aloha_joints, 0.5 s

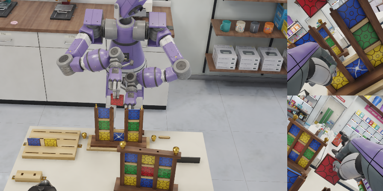R joints 88 25 -68 118 16 -97 71, 540 -14 320, 44 0 -90, 90 0 44, 0, tips 21 66 113, 21 77 126, 5 76 125, -10 38 59. L joints 89 31 -108 121 0 -90 106, 475 40 129, 42 1 -91, -91 0 -42, 5, tips 20 -66 110, 21 -87 125, 4 -87 125, -10 -38 59. Torso joints 492. Base. Camera 2001 85 1367, -81 2 -58, -1 100 5
[1.556, 0.542, -1.893, 2.121, -0.004, -1.565, 1.845, 0.06, 0.020, -0.066, 0.110, 0.021, -0.087, 0.125, 0.004, -0.087, 0.125, -0.010, -0.038, 0.059, 1.530, 0.437, -1.178, 2.065, 0.271, -1.698, 1.239, 0.00, 0.021, 0.066, 0.113, 0.021, 0.077, 0.126, 0.005, 0.076, 0.125, -0.010, 0.038, 0.059, 0.492, 0.000, 0.000, 0.000]

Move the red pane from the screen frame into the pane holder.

[1.523, 0.405, -1.872, 2.004, 0.025, -1.584, 1.852, 0.06, 0.020, -0.066, 0.110, 0.021, -0.087, 0.125, 0.004, -0.087, 0.125, -0.010, -0.038, 0.059, 1.474, 0.755, -1.036, 2.113, 0.410, -1.470, 1.111, 0.00, 0.022, 0.070, 0.110, 0.020, 0.069, 0.125, 0.005, 0.073, 0.125, -0.010, 0.037, 0.059, 0.492, 0.000, 0.000, 0.000]
